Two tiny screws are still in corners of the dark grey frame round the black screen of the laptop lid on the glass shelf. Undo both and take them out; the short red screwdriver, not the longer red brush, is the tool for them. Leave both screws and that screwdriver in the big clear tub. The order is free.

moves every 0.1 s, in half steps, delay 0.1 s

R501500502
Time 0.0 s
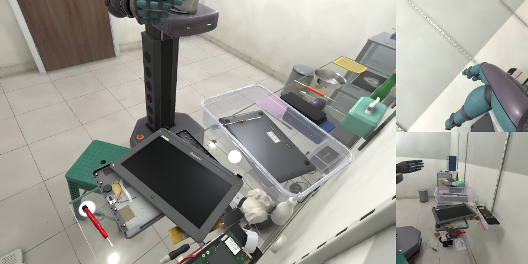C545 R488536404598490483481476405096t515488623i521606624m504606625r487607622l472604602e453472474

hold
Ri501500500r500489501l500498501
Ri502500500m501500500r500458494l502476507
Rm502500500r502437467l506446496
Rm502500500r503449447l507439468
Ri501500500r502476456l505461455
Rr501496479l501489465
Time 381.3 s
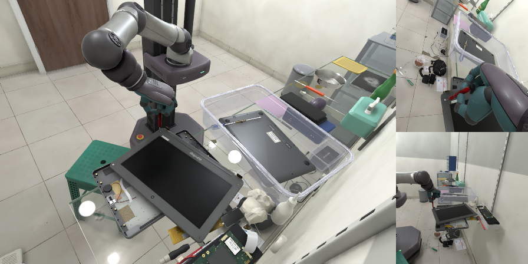C545 R486601368505600501595495531001t518534606i519555608m507545563r489544556l478542551e451563443

hold
Rt502505498i501496498
hold
hold
R501496502
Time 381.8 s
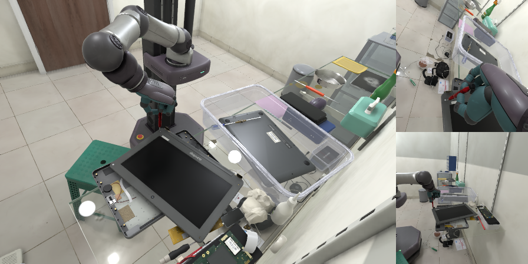C545 R486601369505600501593495536001t519534606i519555608m507545563r489544556l478542551e454564441

R501494502
R501492502
R500490503500506500500
R497490502503532498500
R491492502506562495500
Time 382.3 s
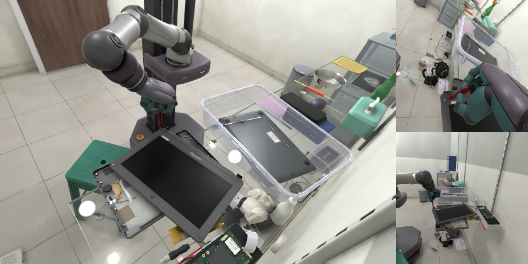C545 R486601368505600501594495534001t519534606i519555608m507545563r489544556l478542551e454564441

R491494502505586496500
R494496502502598496500e430432602
R497498502500602497500
R497498502499602498500
R497498502499602498500
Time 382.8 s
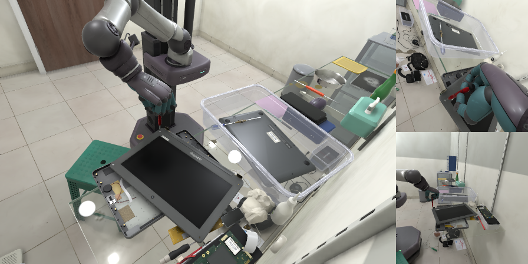C545 R485600368507600501597493476001t519534606i519555608m507545563r489544556l478542551e442554456

R498498504497604500500
R498498504497604500500t500506498
R498498504497604500500
R497500502497602500500
R498500504497602500500
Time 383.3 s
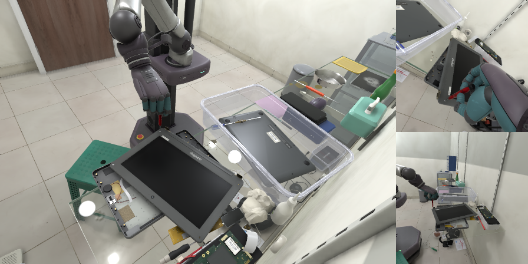C545 R485600368506600496557493418000t519535607i519555608m507545563r489544556l478542551e448535475

R498498504498602501500
R498496504498602501500
R498492504497600500500
R500492503497598500500e610480505
R498492504498598501500e591492493
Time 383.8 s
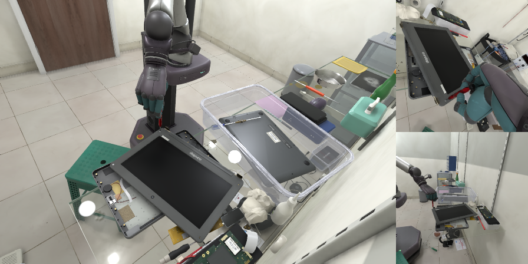C545 R484601368502600493491493401000t519535607i519555608m507545563r489544556l478542551e475522482

R500494503498600501500e576502477
R498494501498602504500
R498496501498604504500
R498496501500604503500
R500496503500604503500
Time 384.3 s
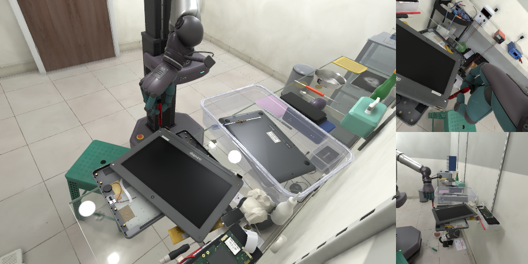C545 R484600369497600493429493429000t519535607i519555608m507545563r489544556l478542551e490522479

R502498503501604502500
R504498505501604502500e541556410
R504500505501602502500
R504500505501602502500
R502500503503602500500
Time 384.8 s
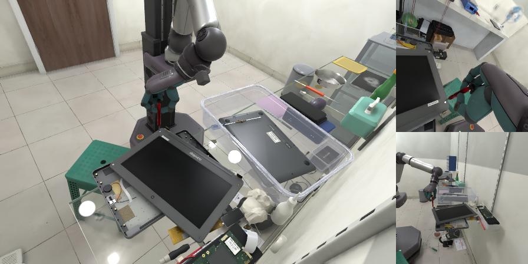C545 R483600369493600496400493493000t519535607i519555608m507545563r489544556l478542551e500531463

R502500503503598500500
R502502503503574500500
R501504504
hold
hold
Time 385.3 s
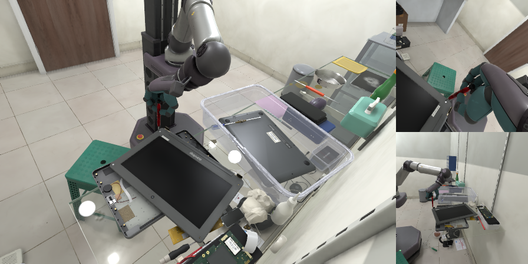C545 R484600369492600501411492544000t519535607i519555608m507545563r489544556l478542551e504545447

hold
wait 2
R504500502
R507502502
hold
R502502503
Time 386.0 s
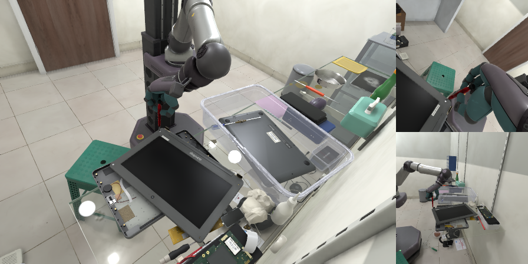C545 R485601370492600502411492545000t519535607i519555608m507545563r489544556l478542551e504546446

R500502503
hold
R500500503
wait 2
R500496503
R501494502
R504494499
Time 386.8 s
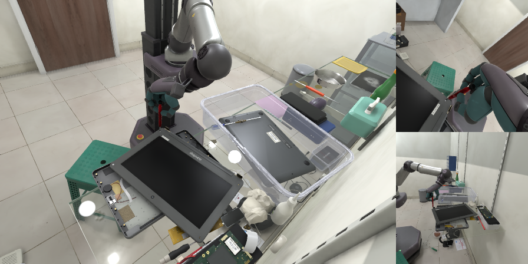C545 R485601370492600502411492545000t519535607i519555608m507545563r489544556l478542551e504546446

R508496497
hold
R503502498
hold
hold
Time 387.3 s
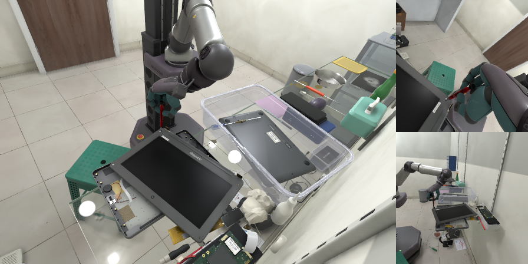C545 R486601369492600502411492545000t519535607i519555608m507545563r489544556l478542551e505547446

R500500503
R500500503
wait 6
R500500503
hold
hold
hold
hold
hold
R498496501
R498492501
R496492505
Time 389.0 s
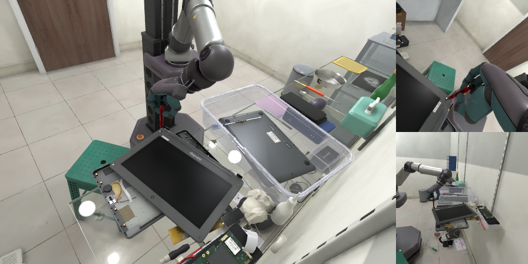C545 R486601369492600502411492545000t519535607i519555608m507545563r489544556l478542551e505547446

R492494509
hold
R495500506
R498502504
R500502503
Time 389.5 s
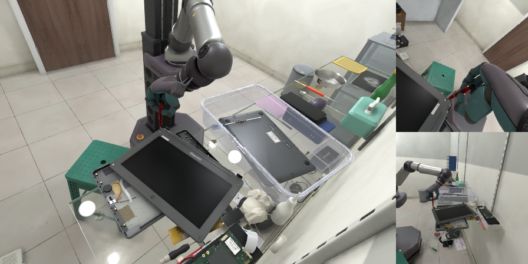C545 R485601370492600502411492545000t519535607i519555608m507545563r489544556l478542551e504546447

hold
R500500503
Rt500505497i501495497
R500500503
hold
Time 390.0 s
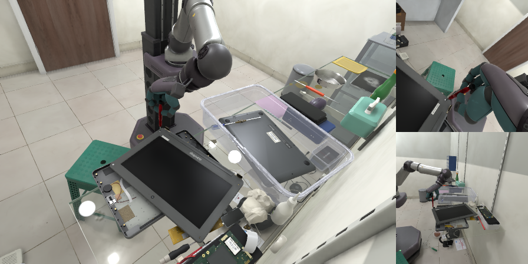C545 R485601370492600502411492545000t519535606i519555608m507545563r489544556l478542551e504546447

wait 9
R498500501
hold
hold
hold
hold
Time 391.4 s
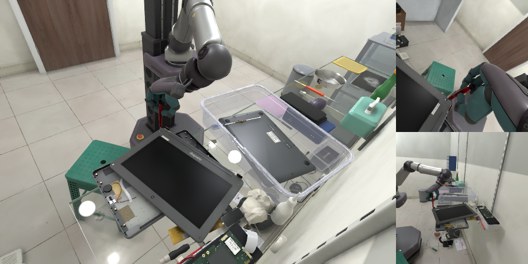C545 R485601370492600502411492545000t518535606i519555608m507545563r489544556l478542551e504546447

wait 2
R500496503
R500494503
hold
R500494503
hold
R498500501
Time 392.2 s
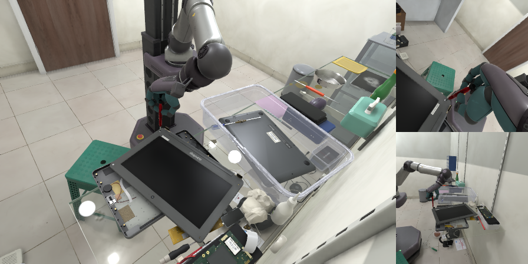C545 R485601370492600502411492545000t518535606i519555608m507545563r489544556l478542551e504546447

hold
R498502501
R500502503
R500502503
hold
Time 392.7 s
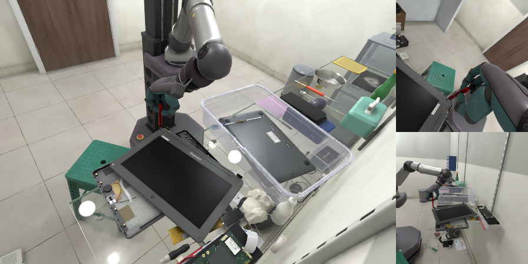C545 R485601370492600502411492545000t518535606i519555608m507545563r489544556l478542551e504546447

hold
hold
R500496503
R500494503
hold
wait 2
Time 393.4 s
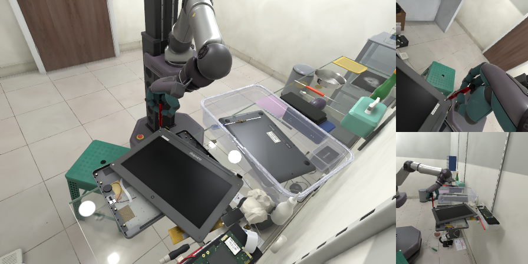C545 R485601370492600502411492545000t518535606i519555608m507545563r489544556l478542551e504546447

R497500502
hold
R497502502
R500502503
hold
hold
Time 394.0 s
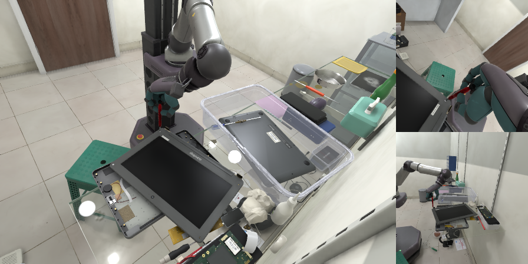C545 R485601370492600502411492545000t518535606i519555608m507545563r489544556l478542551e504546447

hold
hold
R500500503500486500500
R497500502500472500500
R497500502500460500500e493462536
R497500502500456500500
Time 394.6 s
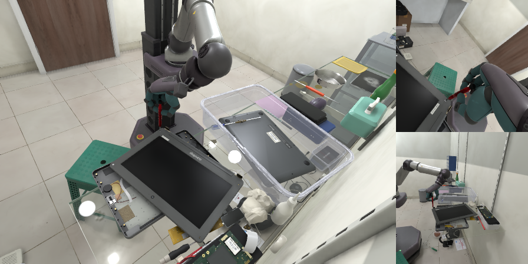C545 R485601370492600501408492537000t518535606i519555608m507545563r489544556l478542551e504544448

R498498501500454500500
R498498501500454500500
R498498501500454500500
R497500502500454500500
R497500502500454500500
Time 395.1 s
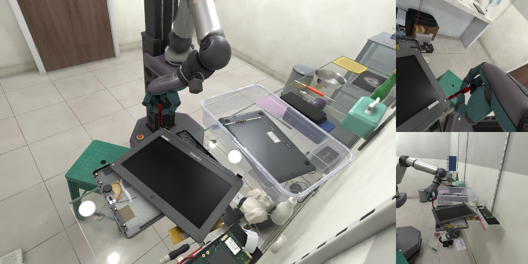C545 R484601370492600499401492506001t518535606i519555608m507545563r489544556l478542551e502536457

R498500501500454500500
R498500501500454500500t500505499
R498498501500454500500
R497498502497454500500
R498500501497454500500
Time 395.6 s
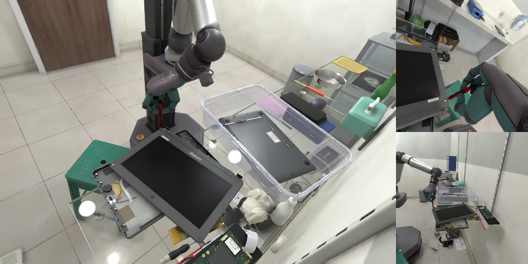C545 R484601370493600497404492474000t518535606i519555608m507545563r489544556l478542551e500530465

R498500501500456500500
R497500500500456500500
R497500500500454500500
R497500500500454500500
R498500501500454500500
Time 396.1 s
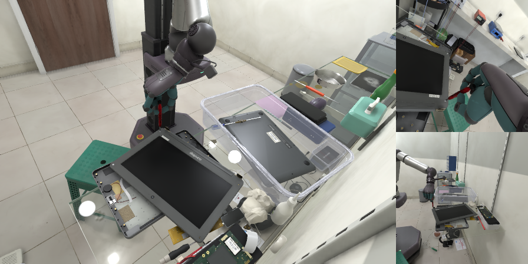C545 R484601369494600494416492446000t518535607i519555608m507545563r489544556l478542551e496525472

R497500500500454500500e472486529
R497500500500454500500
R497500500499454498500
R497500500499454498500
R497500500497454500500
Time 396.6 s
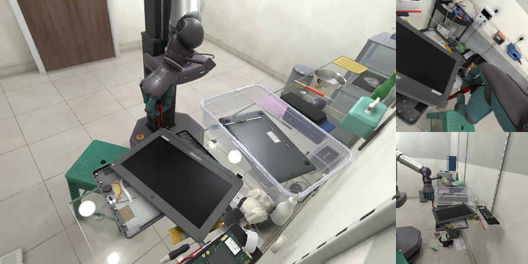C545 R484601369497600493438493422000t518535607i519555608m507545563r489544556l478542551e491522478

R498500501500454500500
R498500501500456500500
R498500501500456500500
R499500498500454500500
R499500498500454500500
